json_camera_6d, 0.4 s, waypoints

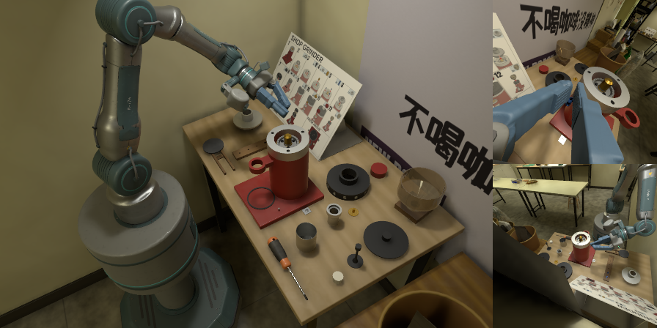R 116 -160 1143, 72 68 -12, -63 58 -52, 6. Base. Camera 980, -10 -68 -73
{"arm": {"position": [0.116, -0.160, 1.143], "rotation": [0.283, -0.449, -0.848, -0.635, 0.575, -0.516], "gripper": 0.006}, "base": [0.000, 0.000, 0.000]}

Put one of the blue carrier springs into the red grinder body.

{"arm": {"position": [0.159, -0.118, 1.071], "rotation": [0.241, -0.418, -0.876, -0.731, 0.516, -0.447], "gripper": 0.004}, "base": [0.000, 0.001, 0.000]}
